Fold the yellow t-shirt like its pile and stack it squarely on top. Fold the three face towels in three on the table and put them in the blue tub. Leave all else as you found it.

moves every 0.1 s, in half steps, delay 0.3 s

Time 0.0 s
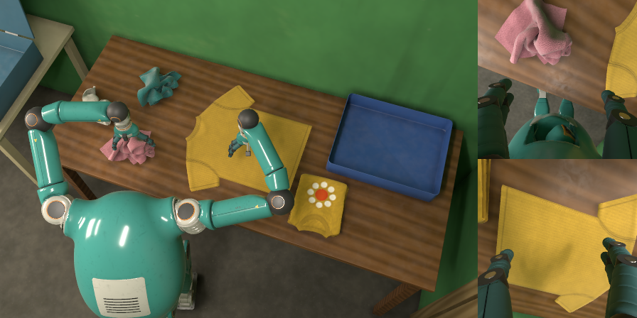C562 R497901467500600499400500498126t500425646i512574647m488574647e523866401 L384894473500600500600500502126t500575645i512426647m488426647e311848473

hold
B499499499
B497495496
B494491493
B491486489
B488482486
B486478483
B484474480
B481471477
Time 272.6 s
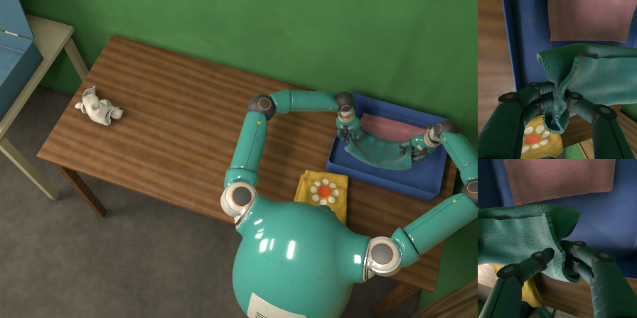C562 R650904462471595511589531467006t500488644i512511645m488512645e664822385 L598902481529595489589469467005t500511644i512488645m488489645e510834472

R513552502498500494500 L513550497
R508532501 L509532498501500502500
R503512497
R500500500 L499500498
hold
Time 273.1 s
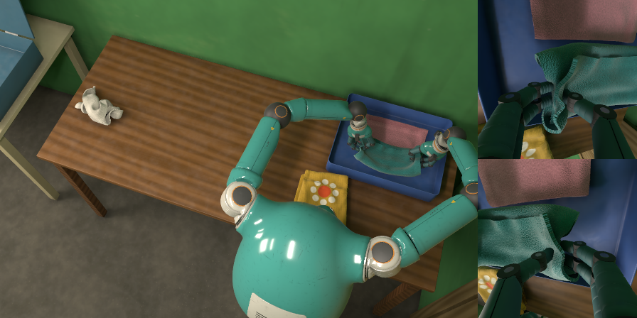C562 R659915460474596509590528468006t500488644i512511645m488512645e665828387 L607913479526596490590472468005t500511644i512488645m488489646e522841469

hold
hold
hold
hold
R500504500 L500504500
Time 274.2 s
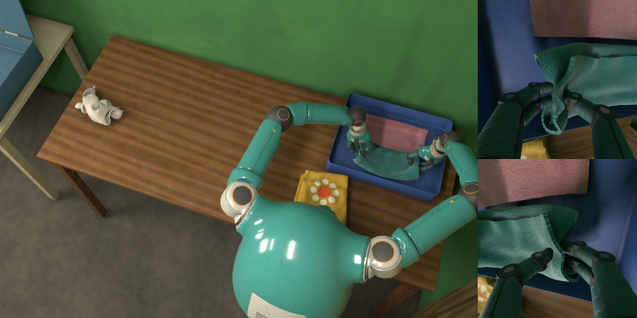C562 R659923460474596509591527468006t500488644i512511645m488512645e665831388 L608921478526596491591473468005t500511644i512488645m488489646e523845469

R503536500 L496534501
R504532499 L496532501
R502520499 L498520501
hold
hold
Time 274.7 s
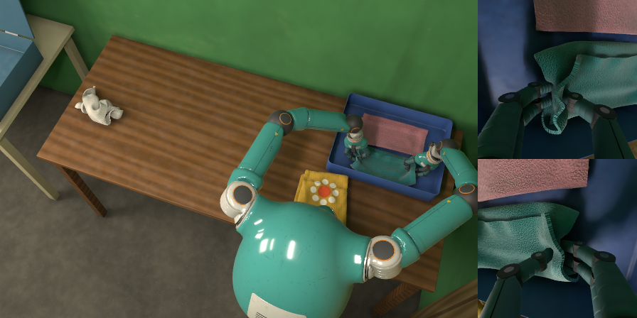C562 R660934459474596509591527468006t500488644i512511645m488512645e665839390 L607932478526596491591473468005t500511644i512488645m488489646e524851468

R500500500
hold
R504500499500500497500t500515493i500489495m500489495 L496500501501500504500t500486493i500512495m500511495
R509498498498500494500t500503499i500498499m500498499e494486505 L491498502502500506500t500498499i500503499m500502499
R510498497498500491500t500494501i500506501m500505501 L490498503504500507500t500507502i500495501m500495501
R510498497497500490500t500493501i500506501m500506501 L488498505503500510500t500507502i500495501m500495501
R509500495497500490500t500488501i500512501m500511501 L493498504503500510500t500512501i500489501m500488501
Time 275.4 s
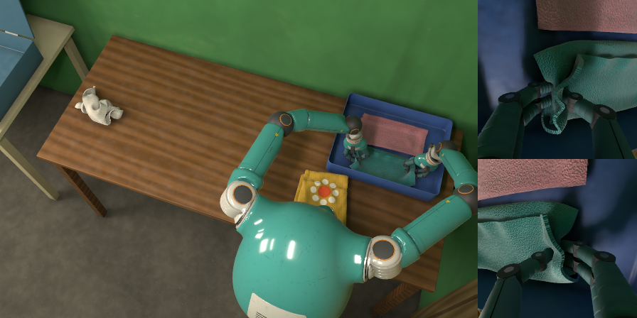C562 R660936459475596509591527468006t500488644i512511645m488512645e665840391 L606934478525596491591474468005t500511644i512488646m488488646e525852468

R506500498497500490500t500489501i500508501m500508501 L496498501505500512500t500511500i500492500m500491500
R504502499495500488500t500494500i500505500m500505500 L496500501505500512500t500507500i500495500m500494500
R504500499495500488500t500499500 L496500501505500512500t500501500m500499500
R503500500495500488500t500502500 L497500503505500512500t500498500
R504500499497500487500 L496500501505500512500
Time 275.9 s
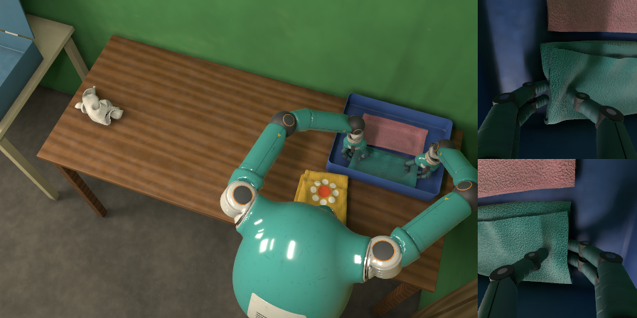C562 R663936458484599506593517467030t500475646i512522647m488522647e663836393 L604934479515599495593484467030t500525646i512478647m488478647e528850466

R509500498497500487500t500502500 L491500502505500512500
R513500494495500488500 L487500506503500510500
R516500494495500491500 L484500506503500510500
R516500494497500490500t500502500 L484500506503500510500t500498499
R516500494497500490500e500500500 L484500506505500512500
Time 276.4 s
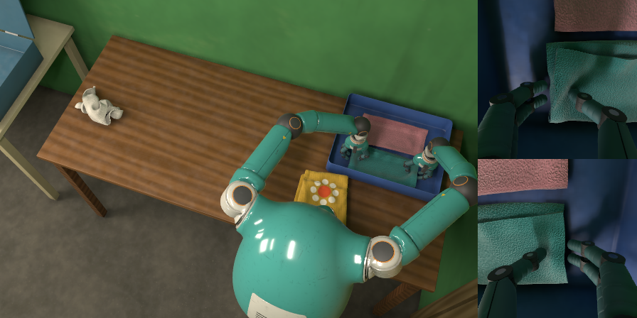C562 R664936458494600503594506467030t500475646i512523646m488523647e661834395 L602934479506600498594494466030t500525646i512477647m488478647e532849463

R515500495497500490500e502504499 L485500507503500510500
R512500495t500503499e503504497 L491500505502500506500
Lt500496499
R502502499499500498500
hold
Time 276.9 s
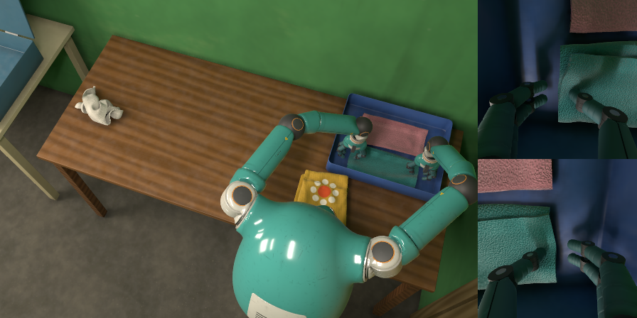C562 R668935456503600499594497467031t500475646i512523646m488523647e660833396 L598933481496600501594504466031t500525646i512477647m488478647e534848462

Lt500498500
R500486500 L500488500
R497464500501500502500 L502466499499500498500
R496446501501500504500 L504448499497500497500
R496442501502500506500t500499500 L503444497499500496500t500501500
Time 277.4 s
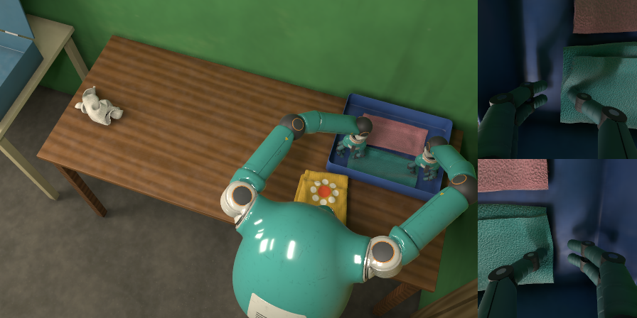C562 R669935456505600498594495467029t500477645i512523646m488523647e660833396 L598933481496600502594505466028t500523645i512477647m488478647e534848462

R496444501502500506500 L504444499499500496500
R496444501501500504500t500498500 L503446500497500497500t500502500m500499500
R469452500500502503500t500491500i500508500m500508500 L483452501497500497500t500509500i500492500m500492500
R431462499500504503500e487462500 L449462504
R402470499500506500500e480458507 L424468507500502500500
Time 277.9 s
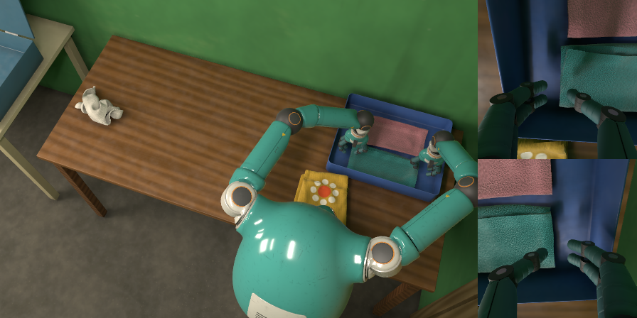C562 R668923456501600500594499466029t500477645i512523646m488523647e662827391 L599921481499600501594502466028t500523645i512477647m488478647e531841464

R395474500499508498500e472460516 L417470508
R397476499500508500500e472464516 L420470508500502500500
R398474497500508500500e469466519 L423470508
R398478495498508501500e466468521 L419474506498502501500
R397474499498506501500 L420468508
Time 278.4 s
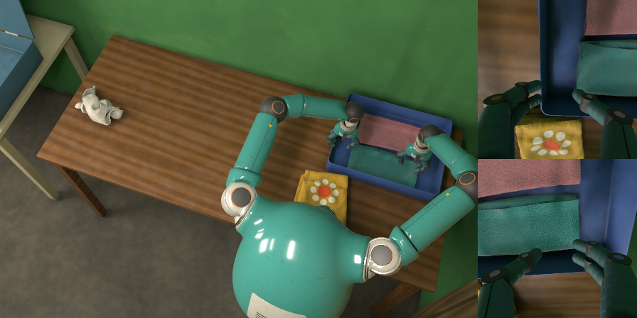C562 R650913456500600500593500462045t500468645i512530647m488530647e658817392 L585911482500600500594500466044t500531645i512470647m488470647e516831470

R397476499500506500500 L420470508498502501500
R398474500500508500500 L420470508e424474497
R398474497500508500500 L420470508500504500500e424472491
R398474497498506501500 L420470508
R397474499500506503500 L420470508
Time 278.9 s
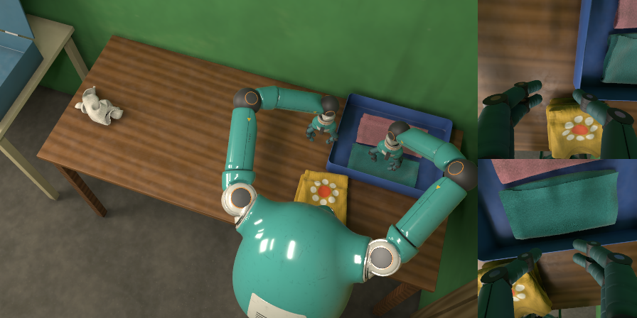C562 R622906456500600500590500456045t500468645i512531647m488531647e648808398 L564903483500600500593500464045t500532645i512470647m488470647e494823473

R397476499501508502500e440476528 L420472508498502501500
R398476497500508500500e433474526 L421470506
R398474497500508500500e430478523 L421470506e460490484
R398476497500506500500e433486523 L419472506500502503500e429492472
R398476497498506501500e430488520 L419472506
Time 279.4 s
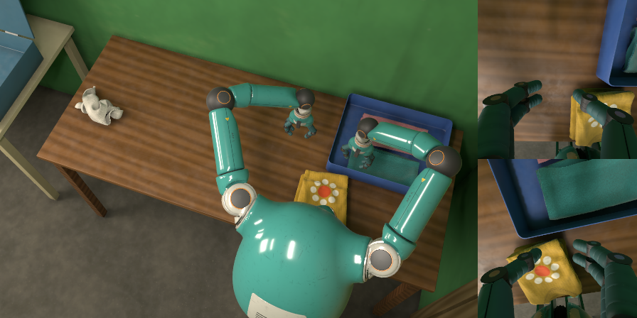C562 R594899456500600500587500450045t500468645i512531647m488531647e634801405 L542895485501600500592500462045t500532645i512470647m488470647e472817469

R423472502501506502500e444482508 L441468508502502499500
R466500497e477502509 L472496501
R496498501e497502503 L497498500
hold
hold
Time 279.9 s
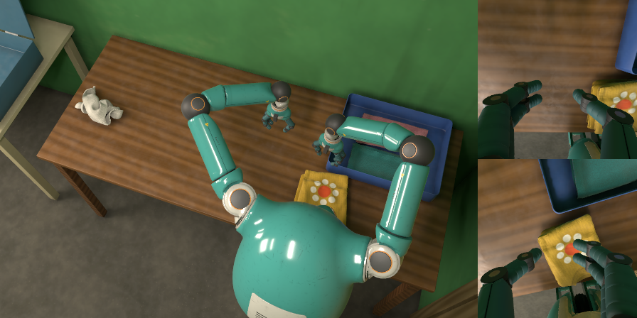C562 R568892455500600500583500445045t500468645i512531647m488531647e615797410 L522887486500600500592500460045t500532645i512470647m488470647e454815461

hold
L498500501
R500500500 L498500501
L498500501
hold
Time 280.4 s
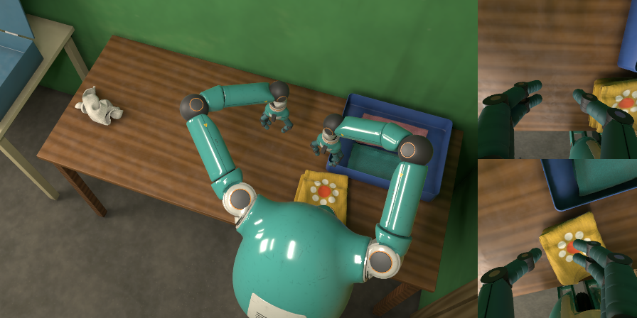C562 R568892455500600500583500444045t500468645i512531647m488531647e615797411 L521887486500600500592500460045t500532645i512470647m488470647e454815461

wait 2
B500501500
B500503500
R498500501 B500505500
B500507500
B499509501
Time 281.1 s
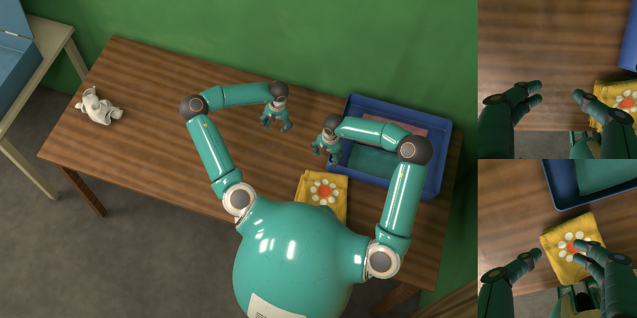C562 R568892455500600500583500444045t500468645i512531647m488531647e615797411 L521887487500600500592500460045t500532645i512470647m488470647e453815461

B499510501
B500512501
B500514500
B499516501
B499517501
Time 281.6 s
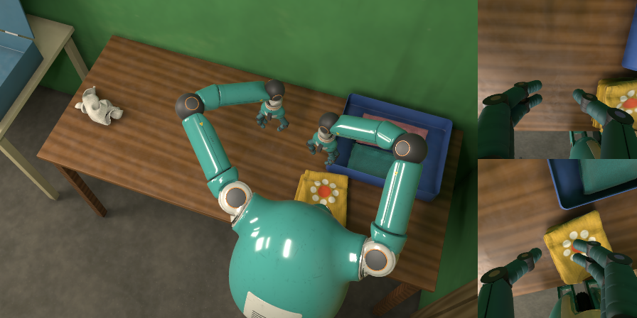C562 R564892457500600500583500445045t500468645i512531647m488531647e611797412 L517887488500600500592500460045t500532645i512470647m488470647e449815462

B499519501
B499521501
B499522501
L498500501 B499524501
B499525501
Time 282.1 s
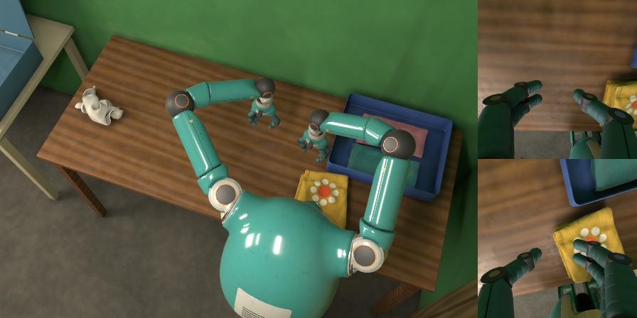C562 R555892460500600500583500445045t500468645i512531647m488531647e603797416 L508887491500600500592500461045t500532645i512470647m488470647e441815465

B499527501
B499528501
B499530502
B498531502
B498532502
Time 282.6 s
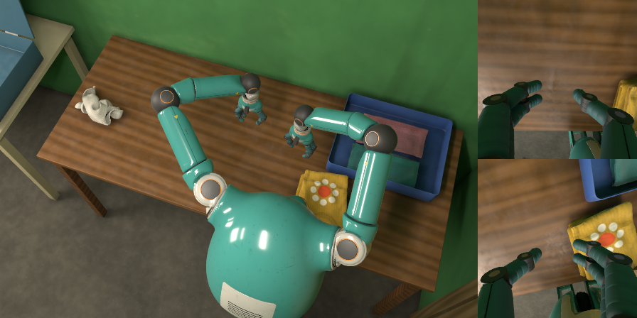C562 R543892465500600500584500445045t500468645i512531647m488531647e590797421 L496887496500600500592500461045t500532645i512470647m488470647e428815470

B499533501
B499534501
B498535502
B498537502
B498538502
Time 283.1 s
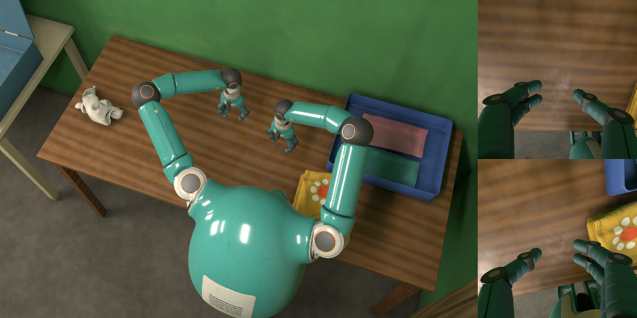C562 R526892471500600500584500446045t500468645i512531647m488531647e574797427 L479887501500600500592500462045t500532645i512470647m488470647e412815475

B498538502
B498538502
B499539502
B499540502
B498541502
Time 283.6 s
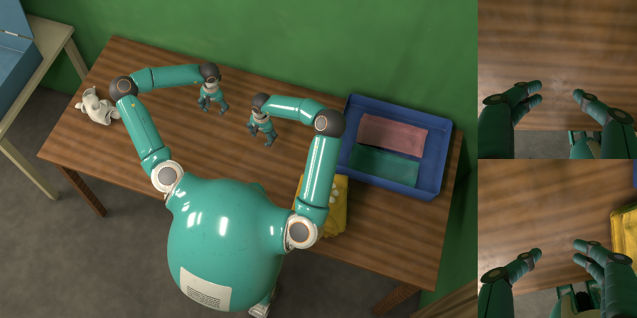C562 R507892478500600500584500446045t500468645i512531647m488531647e555797434 L459887508500600500593500462045t500532645i512470647m488470647e393815481

B498541502
B498541502
B498541502
B498541502
B498541502
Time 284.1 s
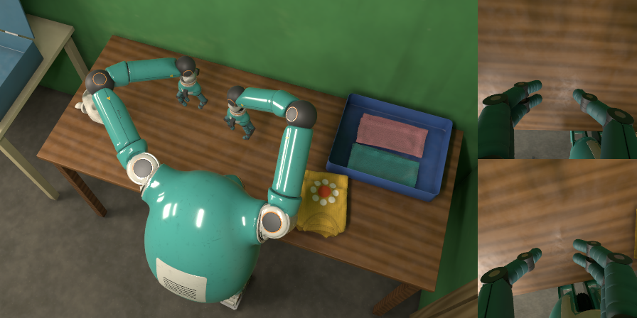C562 R486892486500600500585500447045t500468645i512531647m488531647e534797442 L438887515500600500593500463045t500532645i512470647m488470647e371815488

B498541502
B498541502
B499541502
B499541502
B498541502
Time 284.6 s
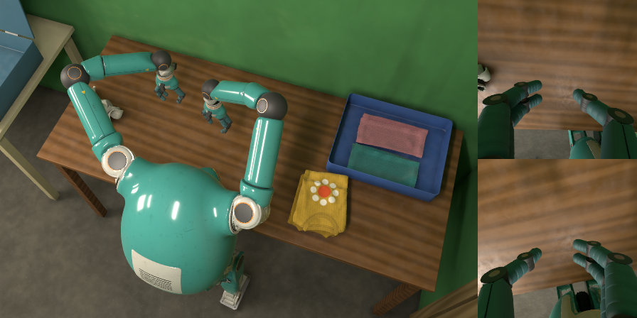C562 R464892493500600500585500447045t500468645i512531647m488531647e513797450 L416887522500600500593500464045t500532645i512470647m488470647e350815494

B498540502
B498539502
B498538502
B498538502
B499537502
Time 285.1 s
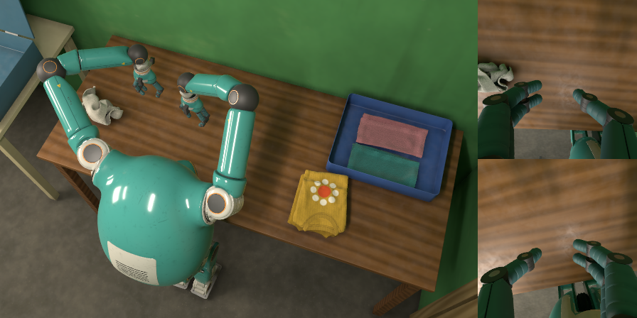C562 R442892501500600500585500448045t500468645i512531647m488531647e492797458 L394887529500600500593500464045t500532645i512470647m488470647e328815501

B499537501
B498535501
B498534502
B498533502
B499532502
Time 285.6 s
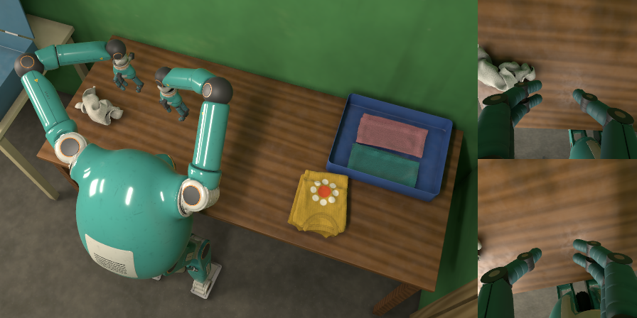C562 R422892507500600500586500449045t500468645i512531647m488531647e472797465 L374887536500600500594500465045t500532645i512470647m488470647e308815507

B499531501
B499530501
B499528501
B499527502
B499525502
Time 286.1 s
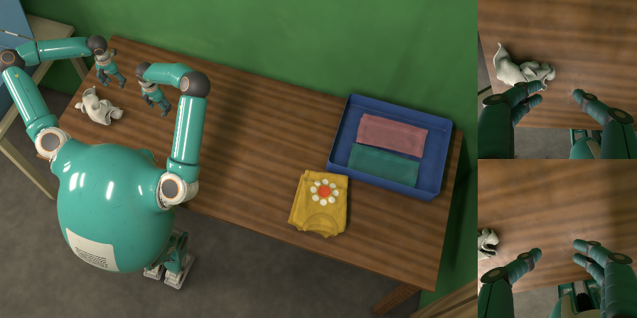C562 R405892513500600500586500449045t500468645i512531647m488531647e455797471 L357887541500600500594500465045t500532645i512470647m488470647e291815512

B499524501
B499522501
B499520501
B499519501
B499518501
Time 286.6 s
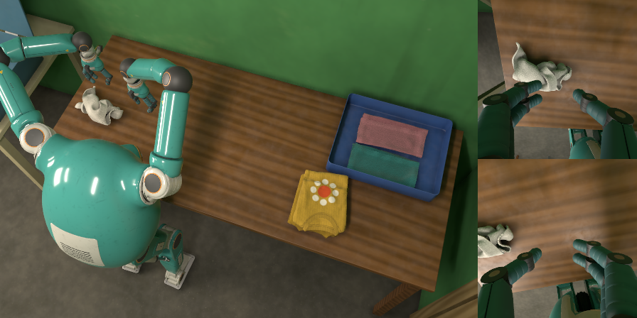C562 R391892517500600500586500450045t500468645i512531647m488531647e441797475 L342887545500600500594500466045t500532645i512470647m488470647e277815516

B499516501
B499513500
B499511500
B500510500
B500509501
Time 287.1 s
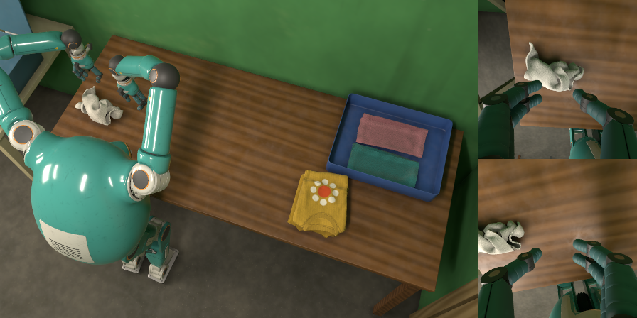C562 R381892520500600500587500450045t500468645i512531647m488531647e431797479 L332887548500600500594500466045t500532645i512470647m488470647e267815518

B500507501
B500504500
B500502500
hold
hold
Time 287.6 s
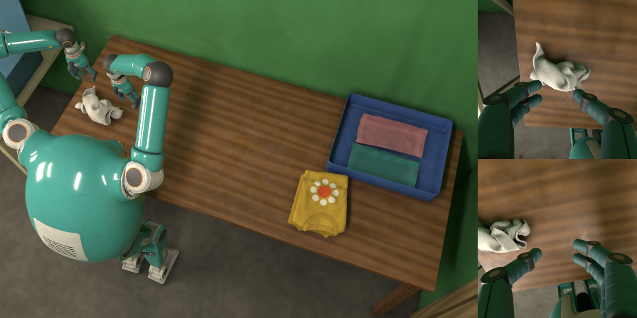C562 R376892522500600500587500450045t500468645i512531647m488531647e426797480 L327887550500600500594500466045t500532645i512470647m488470647e262815519

hold
L492526525488494502500t500495500i500504500m500504500
L485552547474488504500t500494499i500505499m500505499
L483566557468484506500t500498500i500503500m500503500
L483566557470484505500t500495499i500505499m500505499
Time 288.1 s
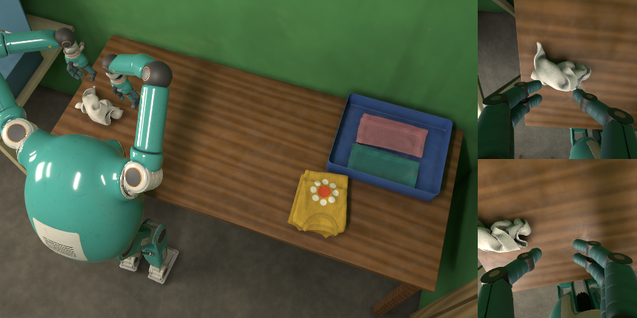C562 R375892522500600500587500450045t500468645i512531647m488531647e426797480 L327887550500600499594500467045t500532645i512470647m488470647e261815520

L483564557470484505500t500487497i500510498m500510498
L481564555471484506500t500497500i500502500m500502500
L486566546472486508500t500504501i500498501m500497501
L490566535474488506500
L491562526477490507500
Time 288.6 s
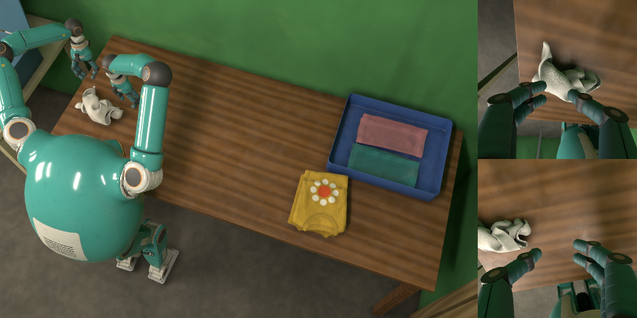C562 R375892522500600500587500450045t500468645i512531647m488531647e426797480 L322904565498595470598497481025t500521644i512478645m488479645e273826530

L491556523480492507500m500499500
L493542516484494506500i500499500
L497520508
hold
L498498501
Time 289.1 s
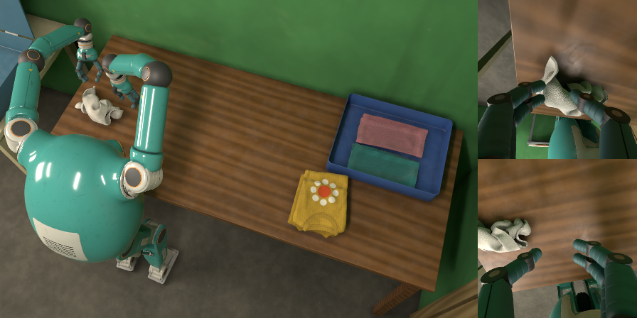C562 R375892522500600500587500450045t500468645i512531647m488531647e426797480 L319920572496586449600499491036t500527645i512475647m488474647e292846537

hold
hold
hold
L501500502
hold
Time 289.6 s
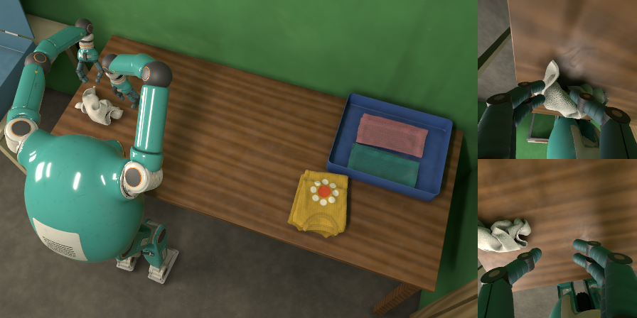C562 R375892522500600500587500450045t500468645i512531647m488531647e426797480 L319922573496585447600500492036t500527645i512474647m488474647e296851537

hold
hold
L499516493
L497534487
L495542485
L497540487
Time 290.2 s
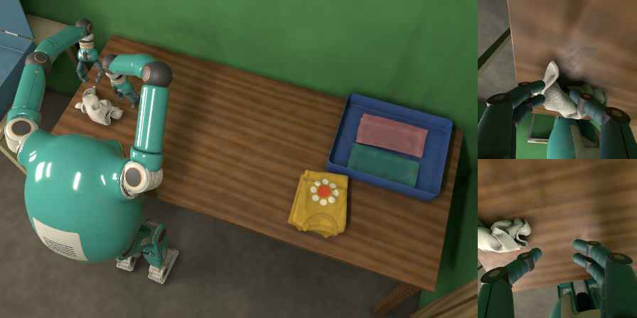C562 R375892522500600500587500450045t500468645i512531647m488531647e426797480 L319922573496585448600500492036t500527645i512474647m488474647e297851537

L497540487
L495538485
L498524491
L499508498
L500500500
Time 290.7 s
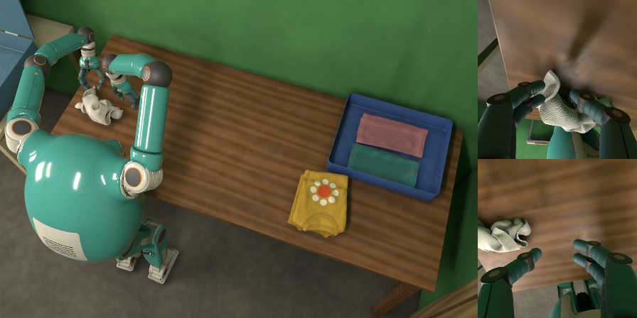C562 R375892522500600500587500450045t500468645i512531647m488531647e426797480 L318932569495585447600500492036t500527645i512474647m488474647e294855537

hold
Lt500497500i500504500m500504500
Lt500496500i500505500m500505500
Li500505500m500505500
Lt500496500i500505500m500505500
Lt500496500i500505500m500505500
